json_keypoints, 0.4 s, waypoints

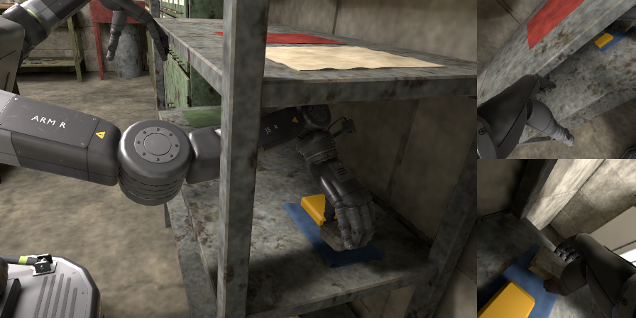R 763 -329 644, 3 -11 -99, 24 -96 12, 51, tips 16 11 124, 21 78 125, 4 77 125, -12 76 121, -27 90 109. L 430 78 898, 0 0 -100, -100 0 0, 96, tips 15 12 123, 21 -106 124, 4 -106 125, -13 -107 122, -28 -104 102. Camera 409 -724 1023, 29 85 -44, 95 -31 4
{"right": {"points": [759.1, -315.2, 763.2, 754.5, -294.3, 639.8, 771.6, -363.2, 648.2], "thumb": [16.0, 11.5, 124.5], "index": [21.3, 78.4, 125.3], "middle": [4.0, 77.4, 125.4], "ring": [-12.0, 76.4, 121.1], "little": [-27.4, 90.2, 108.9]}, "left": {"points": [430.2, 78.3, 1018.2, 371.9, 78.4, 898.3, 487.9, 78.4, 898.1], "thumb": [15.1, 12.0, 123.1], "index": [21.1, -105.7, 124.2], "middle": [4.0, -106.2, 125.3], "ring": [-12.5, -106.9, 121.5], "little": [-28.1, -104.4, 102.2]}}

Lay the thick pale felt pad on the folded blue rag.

{"right": {"points": [763.5, -314.3, 753.2, 760.6, -300.6, 630.6, 774.3, -355.5, 637.4], "thumb": [16.3, 28.5, 122.5], "index": [21.0, 68.9, 124.2], "middle": [4.2, 72.2, 124.4], "ring": [-12.7, 74.7, 121.4], "little": [-27.9, 90.3, 108.8]}, "left": {"points": [429.8, 78.7, 1018.1, 371.6, 78.9, 898.2, 487.6, 78.9, 898.0]}}
